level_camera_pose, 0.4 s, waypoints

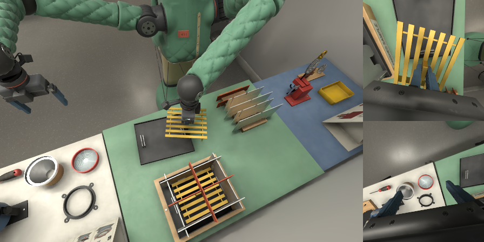R -459 512 340, 0 100 0, 96 0 29, 110. L 37 647 365, 0 100 0, 4 0 100, 12. Camera 810, 2 87 49, 100 -2 0
R385628335500600500596500529110 L509662341500600500504500600012

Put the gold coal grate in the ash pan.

R385628335500600500596500528110 L486669339500600500478500597000
